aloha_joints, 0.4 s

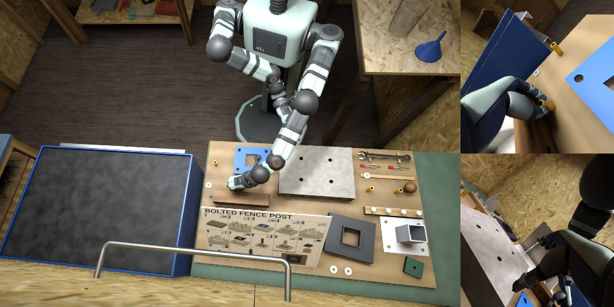R joints 113 -16 66 111 40 63 -15, 404 223 165, 46 40 -79, 59 53 61, 81, tips 13 -10 103, 18 89 104, 3 90 105, -11 90 102. L joints 96 5 17 38 -22 -42 -51, 666 90 54, -1 0 -100, -46 89 1, 8, tips 12 -28 104, 20 -48 106, 5 -49 105, -8 -34 54. Torso joints 709. Base. Camera 911 286 1136, -31 -24 -92, -43 90 -9
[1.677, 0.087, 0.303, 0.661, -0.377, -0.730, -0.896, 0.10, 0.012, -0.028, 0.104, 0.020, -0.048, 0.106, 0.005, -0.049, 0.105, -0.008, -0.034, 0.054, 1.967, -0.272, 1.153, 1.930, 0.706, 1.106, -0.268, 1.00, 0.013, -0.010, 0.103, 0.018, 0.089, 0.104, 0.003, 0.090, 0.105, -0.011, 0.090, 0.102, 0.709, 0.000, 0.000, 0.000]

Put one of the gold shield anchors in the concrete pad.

[1.678, 0.087, 0.305, 0.655, -0.376, -0.736, -0.895, 0.00, 0.013, -0.036, 0.102, 0.019, -0.043, 0.104, 0.005, -0.047, 0.104, -0.008, -0.034, 0.050, 1.967, -0.272, 1.153, 1.930, 0.706, 1.107, -0.267, 1.00, 0.013, -0.010, 0.103, 0.018, 0.089, 0.104, 0.003, 0.090, 0.105, -0.011, 0.090, 0.102, 0.709, 0.000, 0.000, 0.000]
